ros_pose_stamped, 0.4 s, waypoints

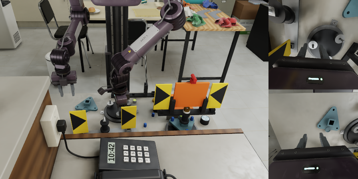R 306 -258 109, -1 0 -100, -7 100 1, 44. L 389 5 54, 0 0 -100, -98 -19 0, 42. Base. Camera 1193 -2 764, -81 7 -58, 7 100 3
right_pose: {position: {x: 0.3059, y: -0.2582, z: 0.1091}, orientation: {x: 0.037, y: -0.999, z: -0.003, w: 0.003}}
right_gripper: {position: 0.0442}
left_pose: {position: {x: 0.3889, y: 0.0045, z: 0.0537}, orientation: {x: -0.771, y: 0.637, z: 0.002, w: 0.000}}
left_gripper: {position: 0.0425}
base: {forward: 0.0000, left: 0.0000, turn_left: 0.000}

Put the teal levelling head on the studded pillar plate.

right_pose: {position: {x: 0.2803, y: -0.1912, z: 0.0877}, orientation: {x: -0.044, y: -0.999, z: -0.001, w: 0.000}}
right_gripper: {position: 0.0477}
left_pose: {position: {x: 0.3607, y: 0.0699, z: 0.0928}, orientation: {x: -0.903, y: 0.431, z: 0.003, w: 0.000}}
base: {forward: -0.0001, left: 0.0001, turn_left: 0.000}
